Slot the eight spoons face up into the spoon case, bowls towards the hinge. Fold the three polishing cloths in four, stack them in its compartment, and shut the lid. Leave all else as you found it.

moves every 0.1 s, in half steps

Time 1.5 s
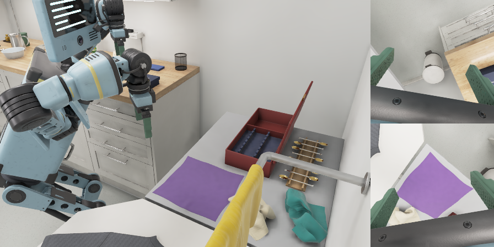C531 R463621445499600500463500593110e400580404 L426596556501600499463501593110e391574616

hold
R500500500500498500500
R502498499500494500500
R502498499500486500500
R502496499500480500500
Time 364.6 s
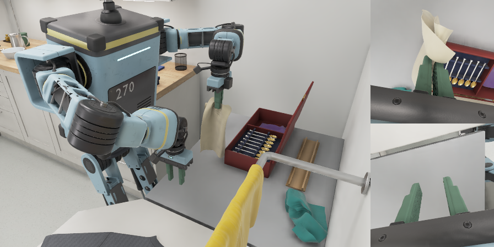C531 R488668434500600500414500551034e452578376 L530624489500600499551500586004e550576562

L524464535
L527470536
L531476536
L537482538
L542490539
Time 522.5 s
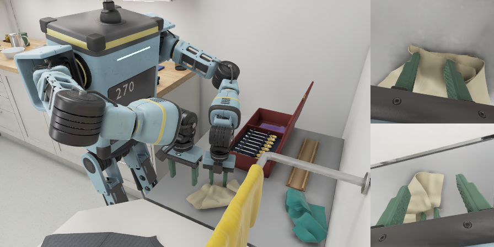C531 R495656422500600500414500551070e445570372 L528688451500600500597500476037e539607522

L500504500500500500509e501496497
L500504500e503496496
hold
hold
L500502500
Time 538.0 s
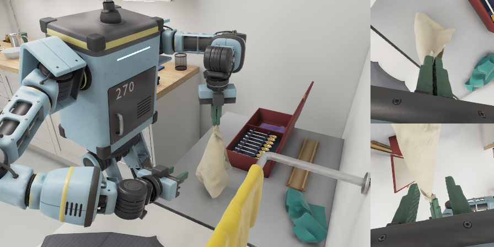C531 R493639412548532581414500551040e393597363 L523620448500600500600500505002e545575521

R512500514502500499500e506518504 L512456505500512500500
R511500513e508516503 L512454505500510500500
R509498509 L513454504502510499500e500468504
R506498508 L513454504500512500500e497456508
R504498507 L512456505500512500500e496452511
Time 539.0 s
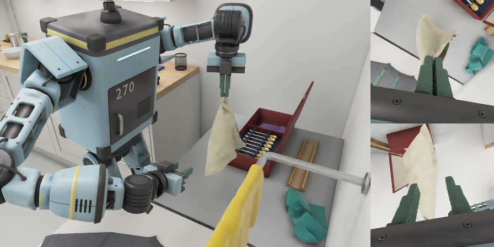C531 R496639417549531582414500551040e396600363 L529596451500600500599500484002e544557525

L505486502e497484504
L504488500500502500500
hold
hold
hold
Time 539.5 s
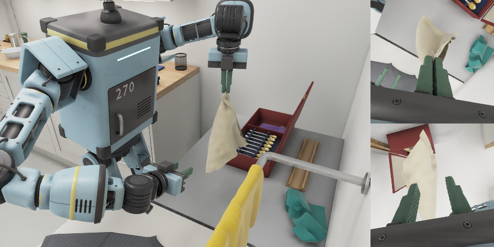C531 R496639417549531582414500551040e396600363 L530593451500600500598500481002e543555525

hold
hold
hold
hold
hold
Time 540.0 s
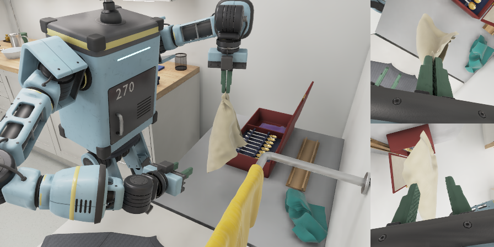C531 R496639417549531582414500551040e396600363 L530593451500600500598500481002e543555525

hold
hold
hold
hold
hold
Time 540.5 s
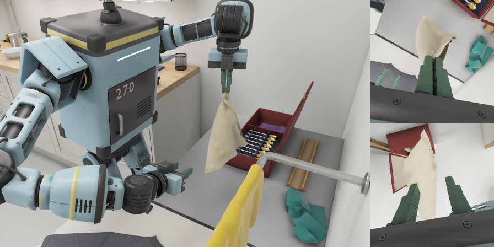C531 R496639417549531582414500551040e396600363 L530593451500600500598500481002e543555525

hold
hold
hold
hold
hold
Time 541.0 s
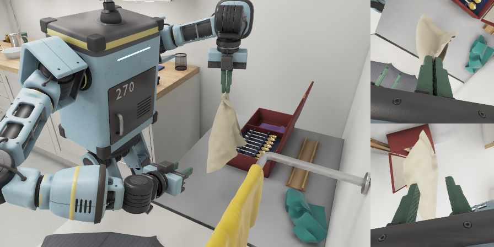C531 R496639417549531582414500551040e396600363 L530593451500600500598500481002e543555525

hold
hold
hold
hold
hold
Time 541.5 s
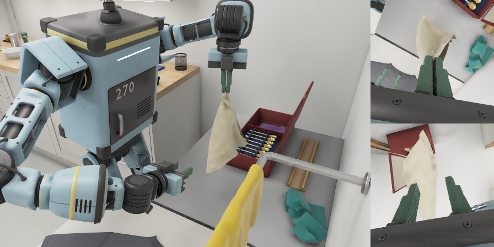C531 R496639417549531582414500551040e396600363 L530593451500600500598500481002e543555525

hold
hold
hold
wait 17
L500500500500502500500
L501500502500504500500
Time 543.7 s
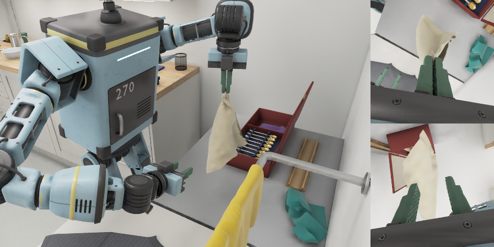C531 R496639417549531582414500551040e396600363 L530593451500600500598500481002e543555525

L501500502500508500500
L501500502500510500500
L501500502500512500500
L501500502500514500500
L501500502500518500500
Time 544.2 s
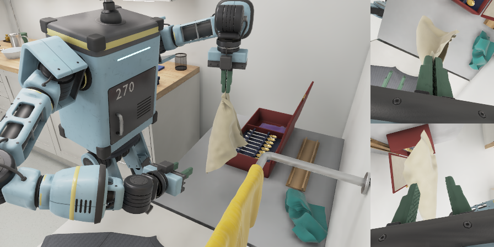C531 R496639417549531582414500551040e396600363 L530593452500600500596500473002e543556525

L503500501500520500500
L503500501500522500500
L503500501500524500500
L501500502500528500500e498490505
L502500504500528500500e497478508
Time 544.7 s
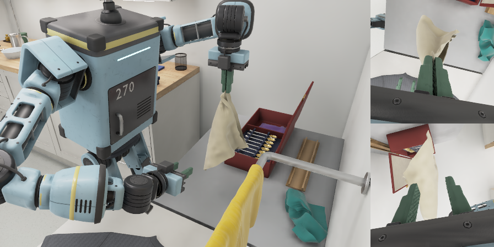C531 R496639417549531582414500551040e396600363 L531593452500600500588500453002e543556526

R500500500 L504498503500528500500
L504500503501528502500
L504498503500528500500
L504500503500528500500
L502500504500528500500
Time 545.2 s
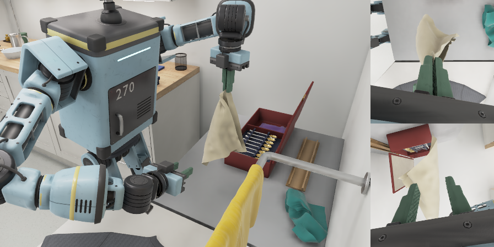C531 R496639417549531582414500551040e396600363 L532593453500600500570500429002e544555527

L502500504500528500500
L501500502500528500500e500498504
L501500502500528500500
L502500504500526500500
L504502503501526502500
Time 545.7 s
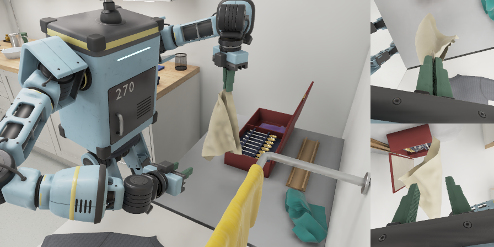C531 R496639417549531582414500551040e396600363 L532593454500600500551500414002e544556528

L503500501501528502500
L501500502500528500500
L502500504498528501500
L504500503498528501500e499488507
L504500503500528500500e496476509
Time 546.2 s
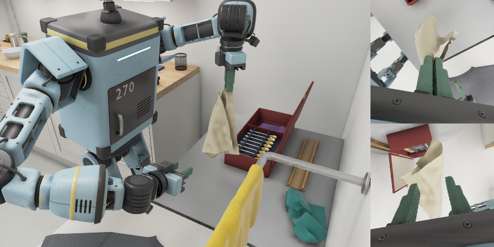C531 R496639417549531582414500551040e396600363 L533593455499600500527500404002e544556528

L502498504500528500500
L502500504500528500500
L504500503500528500500
L503498501500528500500
L501500502500528500500
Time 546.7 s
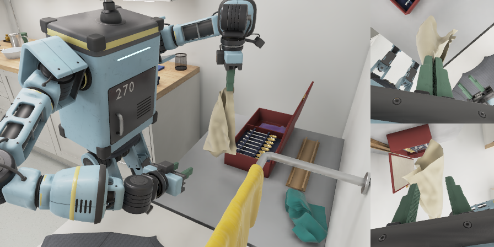C531 R496639417549531582414500551040e396600363 L534593455500600500497500400002e544555529

L502500504500528500500
L502500504500528500500
L502500504500528500500e502498504
L501500502500526500500
L501500502500528500500
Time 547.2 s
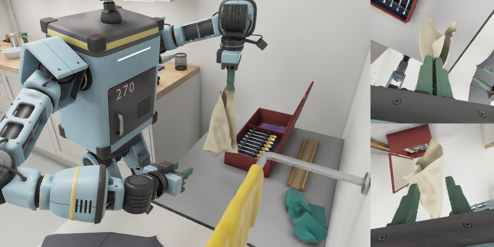C531 R496639417549531582414500551040e396600363 L534593456500600500471500404002e545556530

L502500504500528500500
L504500503500526500500
L504500503500526500500e498490505
L501500502501524502500e496478509
L501500502498520501500
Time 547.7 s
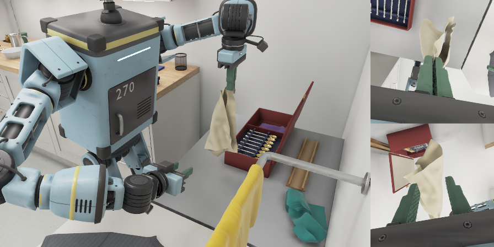C531 R496639417549531582414500551040e396600363 L535593457500600500450500414002e545554531

L503500501500518500500
L503500501500516500500
L501500502500512500500
L501500502500510500500
L500500500500508500500
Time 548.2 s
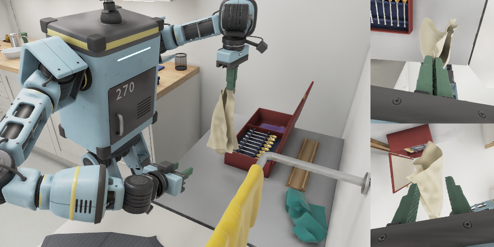C531 R496639417549531582414500551040e396600363 L535593457500600500436500423002e545555531

L500500500500504500500
L500500500500502500500
hold
hold
hold
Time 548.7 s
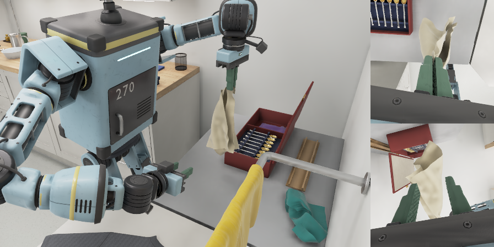C531 R496639417549531582414500551040e396600363 L535593457500600500435500424002e545555531

hold
hold
hold
hold
hold
hold
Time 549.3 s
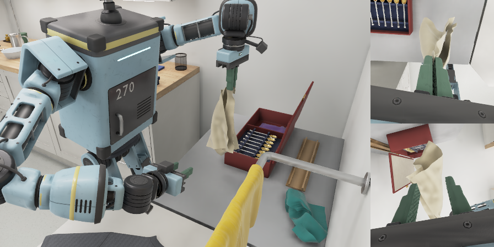C531 R496639417549531582414500551040e396600363 L535593457500600500435500424002e545555531

hold
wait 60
L500500500500502500500
R502500499 L500500500500504500500
R504498498500498500500 L498500501500506500500
R504498500 L498500501500506500500
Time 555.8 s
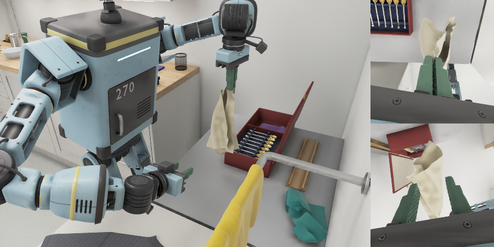C531 R496639416548531582414500551040e396600363 L535593457500600500433500426002e545555531

R506498499500498500500 L499500503500508500500
R508498498500496500500 L499500503500510500500
R508498498500496500500 L498498501500512500500
R508498498500496500500 L496500502501514502500
R510498497500494500500 L496500502501516502500
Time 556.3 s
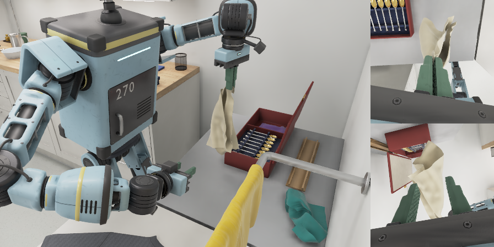C531 R498638416546531583412500548040e399601363 L535593458500600500427500432002e545556532

R513498498500494500500 L496500502500518500500
R513496498500494500500 L496500502500518500500e499496503
R513496498500494500500 L496500502500518500500
R513496498500494500500 L496500502500516500500
R513498498500496500500 L496502502500516500500
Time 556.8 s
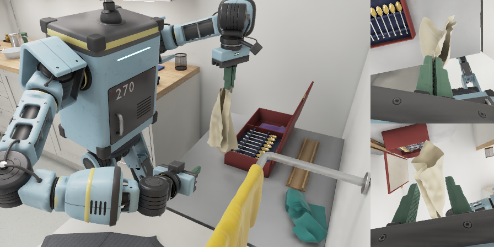C531 R501637416541531586410500543040e405602363 L534593458500600500417500445002e545556532

R512498496500496500500 L496500502500518500500
R510496497500494500500 L496500502500518500500
R511496499500494500500 L496500502500518500500
R513498498500494500500 L496500502500518500500
R512498496500494500500 L496500502500516500500
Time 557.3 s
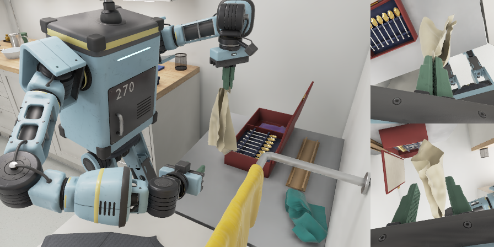C531 R505636415536531588407500538040e410603364 L533593459500600500408500461002e546557532

R511498499500494500500 L496500502500516500500
R513498498500494500500 L495500503500518500500
R513496498500494500500 L495500503500518500500
R512496496500496500500 L497500504501516502500
R510498497500496500500e514510506 L499498503501514502500
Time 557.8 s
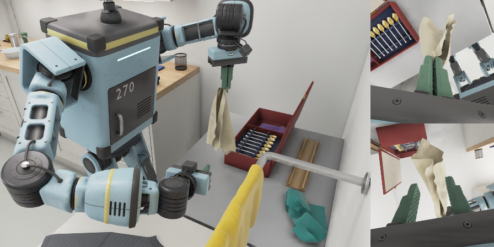C531 R508636414531531590406500533040e415603365 L531593459500600500403500475002e546558532

R508498498500496500500e513512507 L498498501500512500500
R506498499500496500500 L497500499498510501500
R504498500 L498502501498510501500
R506500499500498500500 L499500503500508500500
L498500501
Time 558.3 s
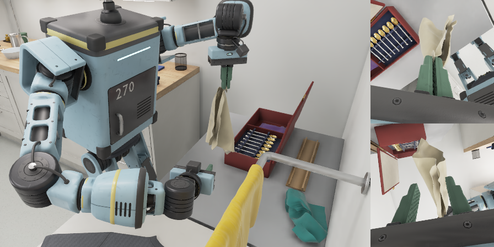C531 R510635414528531591405500530040e418605366 L531593460500600500401500486002e546558532

R502498499 L497500499500504500500
hold
hold
hold
hold
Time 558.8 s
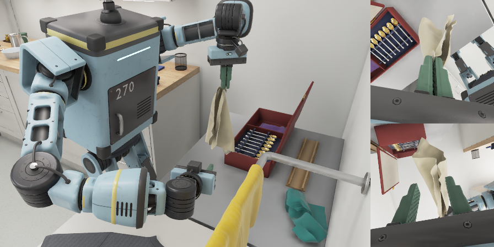C531 R510635414528531591404500529040e419605366 L531593460500600500401500488002e546558532

hold
hold
hold
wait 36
R500500504
R500498509500502500497
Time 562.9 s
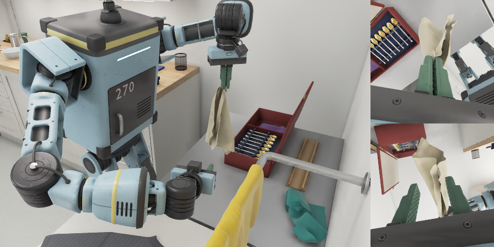C531 R510635414528531591404500529040e419605366 L531593460500600500401500488002e546558532

R499496516498504501500
R497496521498504501500
R496494529498506501500
R496494533498508501500
R496492533500508500500
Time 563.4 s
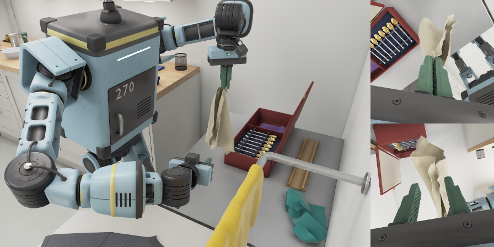C531 R510634420532532589406500533037e416605365 L531593460500600500401500488002e546558532

R496492533500508500496
R496494533498508501500
R496494533498506501500
R498494532498506501500e497490495
R498494532498506501497e498488496 Le499492503
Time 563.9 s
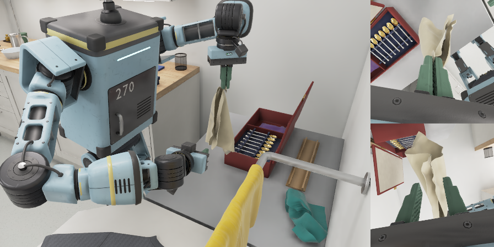C531 R509632430538534586409500541033e413603365 L531593460500600500401500488002e546558532

R499496530500506500500e500494500
R502498526
R505506524500502500500
R506508521
R508506521
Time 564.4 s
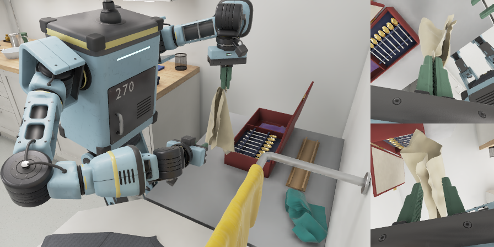C531 R509632437541534585410500544030e415603365 L531593460500600500401500488002e546557533

R508506521
R507508519
R507508519
R506508517
R504506513
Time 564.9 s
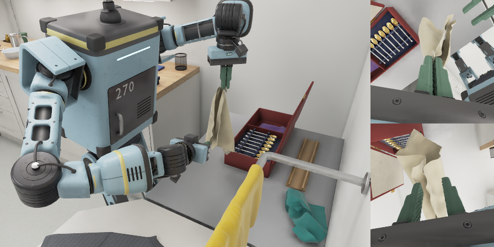C531 R511634443541534585410500544030e418605366 L531593460500600500401500488002e546557533

R503504510
R504502507
hold
hold
R500500500
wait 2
R501500502
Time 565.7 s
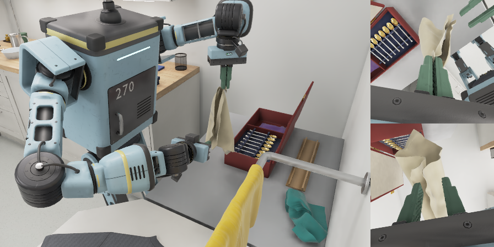C531 R512635444541534585410500544030e420606367 L531593460500600500401500488002e546557533

R502502504
R504504507
R505504511
R507504514
R507506514
